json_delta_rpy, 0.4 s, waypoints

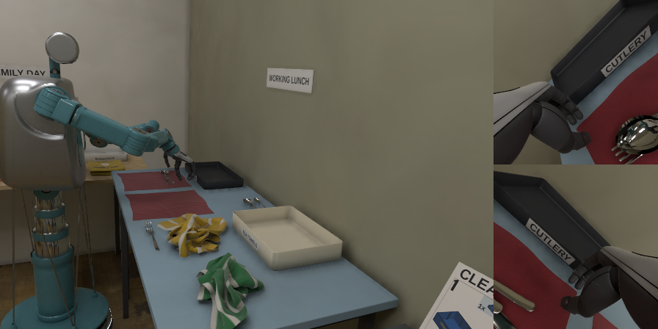R 579 -30 37, 0 0 -100, 100 0 0, 24, tips 15 27 124, 21 66 125, 4 66 125. L 573 215 38, 0 0 -100, -100 0 0, 24, tips 15 -27 124, 21 -66 126, 4 -67 125. Base. Camera 160 -1744 551, 38 89 -24, 92 -38 5

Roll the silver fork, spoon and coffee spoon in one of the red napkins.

{"right": {"position": {"x": 0.0, "y": 0.4, "z": -7.2}, "thumb": {"thumb_x": 0.2, "thumb_y": 0.4, "thumb_z": 0.3}, "index": {"index_x": 0.0, "index_y": 0.1, "index_z": 0.0}, "middle": {"middle_x": 0.0, "middle_y": -0.1, "middle_z": 0.7}}, "left": {"position": {"x": 0.1, "y": 0.0, "z": -7.7}, "thumb": {"thumb_x": 0.2, "thumb_y": 0.1, "thumb_z": 0.4}, "index": {"index_x": 0.0, "index_y": 0.1, "index_z": 0.0}, "middle": {"middle_x": 0.0, "middle_y": 0.2, "middle_z": -0.3}}}
